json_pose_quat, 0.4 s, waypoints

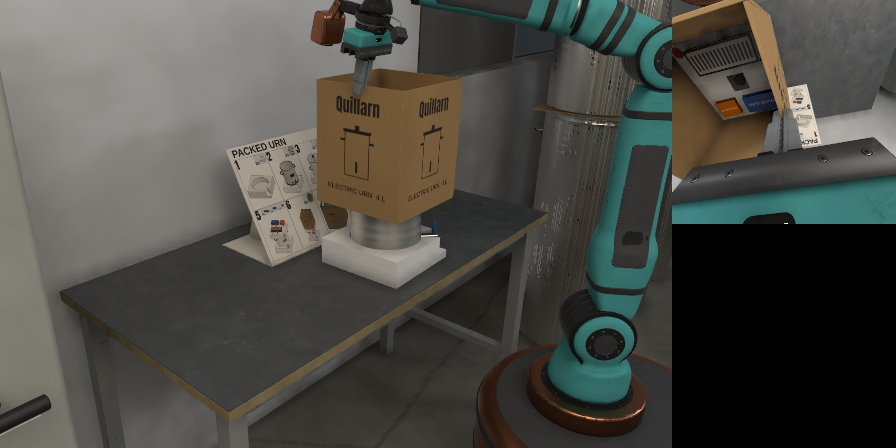R 551 243 435, 21 -1 -98, 7 100 0, 2. Base. Camera -159 1285 646, 55 -74 -38, -80 -59 0
{"arm": {"position": [0.551, 0.243, 0.435], "rotation": [0.106, 0.033, 0.994, -0.003], "gripper": 0.002}, "base": [0.000, 0.000, 0.000]}

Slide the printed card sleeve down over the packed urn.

{"arm": {"position": [0.550, 0.243, 0.352], "rotation": [0.105, 0.028, 0.994, -0.007], "gripper": 0.000}}
